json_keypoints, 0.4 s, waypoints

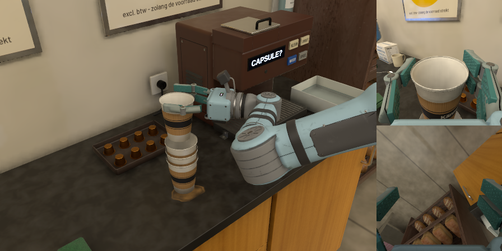R 553 -212 226, 0 0 -100, 0 100 0, 120. L 311 674 292, 15 99 0, 99 -15 -1, 76. Camera -452 526 691, 84 13 -52, 12 -99 -5
{"right": {"points": [552.7, -212.0, 346.4, 552.6, -282.1, 226.5, 552.5, -142.1, 226.4]}, "left": {"points": [292.9, 555.1, 292.0, 358.4, 666.5, 292.0, 263.8, 680.9, 292.5]}}

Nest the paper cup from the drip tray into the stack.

{"right": {"points": [552.9, -211.6, 346.3, 552.8, -281.8, 226.4, 552.6, -141.8, 226.2]}, "left": {"points": [294.4, 552.4, 252.1, 358.3, 664.4, 252.1, 264.7, 677.9, 252.7]}}
